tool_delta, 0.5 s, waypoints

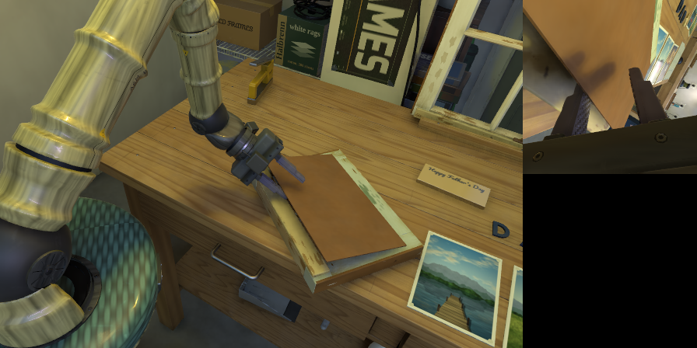R 91 553 582, 78 58 -23, 63 -73 26, 40. Camera 632, 3 67 74, 100 -5 0

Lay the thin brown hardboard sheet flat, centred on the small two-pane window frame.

R480477466500500500540
